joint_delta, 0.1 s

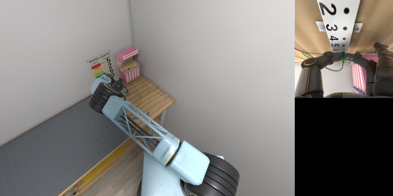R joints -59 80 -37 58 3 45 4, 816 475 41, 43 -36 -83, 69 72 4, 4, tips 0 -16 159, 30 94 177, 0 11 161, -30 94 177. Torso joints 625. Camera 14 208 968, 60 4 -80, 7 -100 0

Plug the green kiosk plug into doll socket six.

R501506501496500500502496t500515490i500500500m500476483r500499500
